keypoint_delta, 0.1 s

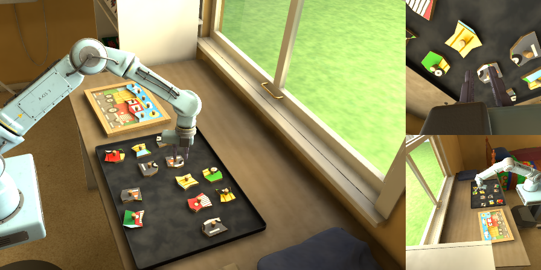R -3 844 978, 0 99 -14, -100 0 2, 25. Base. Camera 1689, 4 61 79, 100 -7 0

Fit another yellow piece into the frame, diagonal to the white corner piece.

R519511466501500499501500499 B500500500
